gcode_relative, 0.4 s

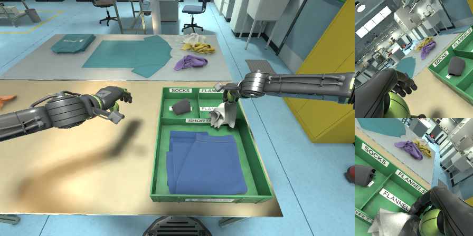R 580 -221 970, 5 0 -100, 100 -2 5, 2, tips 9 43 122, 20 58 125, 4 63 126, -13 57 122, -28 56 109. L 484 195 1040, 32 -8 -94, -91 24 -34, 50, tips 15 -14 125, 21 -79 125, 4 -79 125, -13 -79 122, -28 -82 109. Base. Head 0 50. Camera 101 0 1440, 64 0 -77, 0 -100 0

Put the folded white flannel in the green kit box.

T1 G91 G1 X30.0 Y-2.1 Z-17.1 A-0.1 B1.2 C0.1 S0.0
T1 M100 (thumb) -0.5 1.2 -0.1
T2 G91 G1 X0.0 Y0.0 Z0.0 A0.0 B0.0 C0.0 S49.9
